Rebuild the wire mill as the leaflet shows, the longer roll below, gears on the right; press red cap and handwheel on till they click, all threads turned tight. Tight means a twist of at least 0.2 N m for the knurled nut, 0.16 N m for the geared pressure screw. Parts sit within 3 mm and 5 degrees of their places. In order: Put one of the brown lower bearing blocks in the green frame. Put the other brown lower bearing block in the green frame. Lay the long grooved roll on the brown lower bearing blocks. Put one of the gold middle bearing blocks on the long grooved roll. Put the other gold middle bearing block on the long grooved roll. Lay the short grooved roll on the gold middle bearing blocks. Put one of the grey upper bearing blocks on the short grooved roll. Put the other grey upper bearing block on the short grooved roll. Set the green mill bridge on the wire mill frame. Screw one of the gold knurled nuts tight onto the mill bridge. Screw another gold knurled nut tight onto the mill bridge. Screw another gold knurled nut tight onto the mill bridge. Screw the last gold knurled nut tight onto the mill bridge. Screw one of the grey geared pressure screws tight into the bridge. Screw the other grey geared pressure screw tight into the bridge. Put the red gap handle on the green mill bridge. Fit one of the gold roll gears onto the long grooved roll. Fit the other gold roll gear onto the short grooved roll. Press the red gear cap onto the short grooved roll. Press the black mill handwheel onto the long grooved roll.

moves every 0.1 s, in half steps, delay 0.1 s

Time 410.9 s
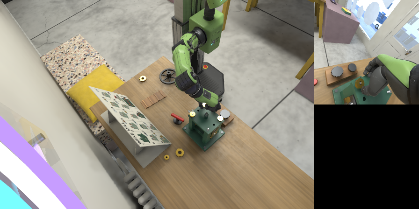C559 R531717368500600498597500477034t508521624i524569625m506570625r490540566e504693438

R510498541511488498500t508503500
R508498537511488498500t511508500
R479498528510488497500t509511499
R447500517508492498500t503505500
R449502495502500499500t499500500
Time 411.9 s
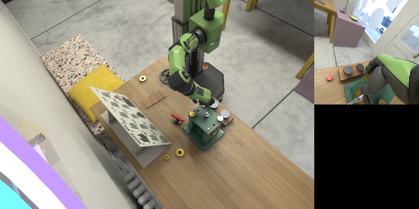C559 R524717373501600504599500484037t515523624i523571625m507579627r490540566e501695438

Rm498486497
R494502494500502500500m498485496
R493500483497506502500m498483496
R489500469492512502500m499482495
R487502461489514502500i500498500m499481495
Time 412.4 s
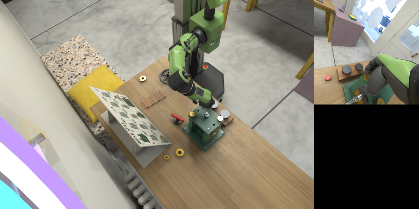C559 R524717371500600501598500480037t515523624i525576626m505573626r490540566e502696437

R490502462489514502500i499493499m500485495
R521500469491512501500i498489499m501500500
R555500480494508501500i498489499m501509503
R555500503501498502500i499497500m501510504
R531504521507490500500i500502500m500507502
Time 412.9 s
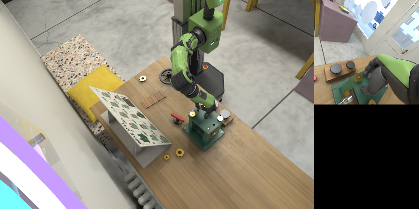C559 R528717365499600494596499472029t515523624i523567625m506566624r490540565e505696436

R509498532510488497500
R506498538510488497500t504502500
R511498542511488498500t508503500
R507498540509488499500t511508500
R478498529508490498500t509511500
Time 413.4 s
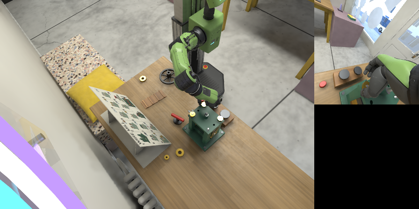C559 R531717373501600504599500483039t513517625i523570625m506570625r490540566e502691439

R447500517508492498500t503505500
R449502495502500499500t499500500
R475500477494510501500t497498500
R493500467489514504500
R489502460489516504500m499492498
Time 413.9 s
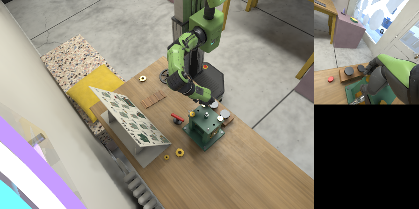C559 R524716374501600504599499484035t516524624i523570625m507578627r490540566e500694438

R485504458488516503500m499489498
R491502457488516503500m499489498
R522504462492512502500i496491499m500493498
R552502479494508501500i498490499m500501500
R554500501500500500500i500497500r500501502
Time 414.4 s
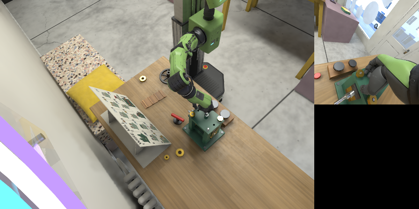C559 R525716365499600495596499473031t515523624i523570625m506567624r490539564e504697435

R530504520507492500500i501500500m500503501
R494498529508488498500i501502500
R474498531508488498500
R479498524500484500500t505502500
R491500512491478501500t502501500
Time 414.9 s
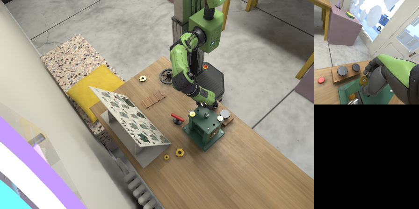C559 R527717370500600500598500481032t514523624i524570625m506570625r490540566e503694438

R497500506487474501500
R498498504485474502500t499500500
R499500503491482501500
hold
R500500500500500500500
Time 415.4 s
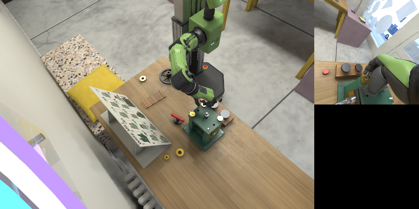C559 R527717371500599490600500500032t515523624i524570625m506570625r490540566e502694439

hold
hold
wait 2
R501500497506512499500
R502498496513524499500
R504500495515528498500
